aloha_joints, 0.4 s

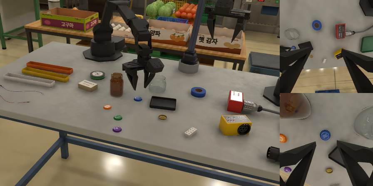R joints 49 38 65 0 76 -9, 407 -73 60, 2 1 -100, -85 52 -1, 45. L joints 52 2 78 -1 99 51, 288 183 274, 3 0 -100, 2 100 0, 66. Camera 1320 342 565, -80 -37 -47, -44 90 5
[0.914, 0.029, 1.370, -0.026, 1.728, 0.892, 1.00, 0.854, 0.655, 1.138, -0.004, 1.327, -0.165, 0.68]

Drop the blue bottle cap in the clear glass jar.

[0.914, 0.029, 1.370, -0.026, 1.728, 0.892, 1.00, 0.849, 0.673, 1.143, -0.004, 1.308, -0.173, 0.68]
